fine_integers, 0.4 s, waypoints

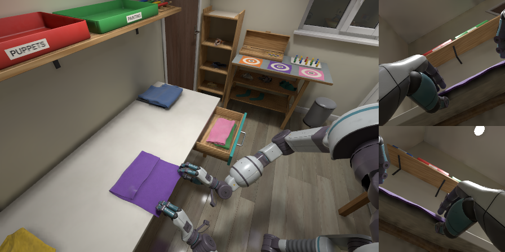R 663 -135 797, 98 11 -17, 17 -2 98, 22, tips 22 36 153, 30 78 155, 6 78 155. L 662 77 799, 98 -11 -17, -17 0 -98, 23, tips 22 -35 153, 30 -78 155, 6 -79 154. Base. Camera 434 352 1649, 28 -68 -68, -91 -41 4
66301,-13472,79722,13020,14072,12234,2178,2185,3599,15336,3005,7830,15488,567,7804,15476,66225,7654,79876,-12934,14128,-12126,2329,2181,-3508,15314,2971,-7819,15489,615,-7935,15450,0,0,0

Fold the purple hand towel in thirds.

66059,-13522,79881,13040,14077,12241,1124,2091,4214,15336,3005,7330,15488,567,7448,15390,65932,7663,80077,-12931,14125,-12124,1206,2091,-4114,15315,2971,-7319,15489,616,-7288,15447,6,5,1
